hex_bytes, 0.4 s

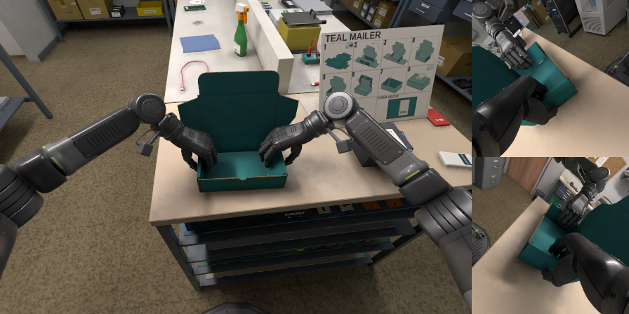R 118 510 419, -15 99 -1, -99 -15 -4, 31, tips 15 26 123, 21 72 125, 4 73 124, -13 72 122, -28 71 109. L -99 518 407, 1 100 0, -100 1 5, 5, tips 16 -37 123, 20 -58 125, 5 -57 125, -12 -60 121, -27 -57 109. Base. Head 0 48. Camera 542, 0 75 66, 100 0 0

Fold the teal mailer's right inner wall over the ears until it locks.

8037BB8058208027E5CB380384E7FC7FF7CE7F78007E07FF8007F28097FF7DA800800800800800800800FFF800800800800800800800800800800800800800800800800800800800800
